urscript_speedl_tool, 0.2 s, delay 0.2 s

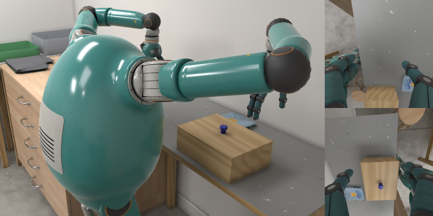R 325 422 981, -1 100 0, -81 -1 -59, 119, tips 0 -69 145, 12 68 146, -12 67 147. L -41 480 1466, 0 100 0, 85 0 53, 105, tips 0 62 146, 12 -60 147, -12 -61 147. Base. Camera 677, 0 40 92, 100 -1 0

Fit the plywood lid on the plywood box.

halt
